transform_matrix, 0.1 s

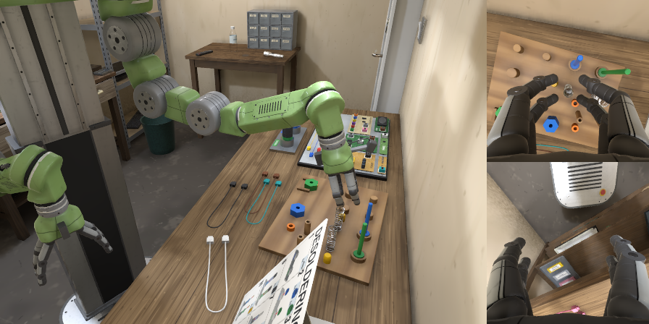R 273 -146 841, 0 0 -100, 9 100 0, 126, tips 18 -74 147, 18 74 147, -18 74 147, -18 -74 147. L 649 409 925, 28 19 -94, 55 -83 0, 31, tips 19 24 146, 18 -23 147, -18 -23 147, -18 23 146. Base. Camera 959 -232 1427, -63 58 -51, 69 72 -3
right matrix: -0.996 0.086 -0.001 0.273 0.086 0.996 0.001 -0.146 0.001 0.001 -1.000 0.841; gripper: 0.126; thumb: 0.018 -0.074 0.147; index: 0.018 0.074 0.147; middle: -0.018 0.074 0.147; ring: -0.018 -0.074 0.147
left matrix: 0.785 0.554 0.277 0.649 0.521 -0.832 0.189 0.409 0.335 -0.004 -0.942 0.925; gripper: 0.031; thumb: 0.019 0.024 0.146; index: 0.018 -0.023 0.147; middle: -0.018 -0.023 0.147; ring: -0.018 0.023 0.146
base: 0.000 0.000 0.000

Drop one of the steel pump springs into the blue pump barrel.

right matrix: -0.996 0.086 -0.001 0.272 0.086 0.996 0.001 -0.146 0.001 0.001 -1.000 0.841
left matrix: 0.785 0.549 0.287 0.652 0.516 -0.836 0.187 0.408 0.342 0.001 -0.940 0.915; index: 0.018 -0.024 0.146; middle: -0.018 -0.023 0.146
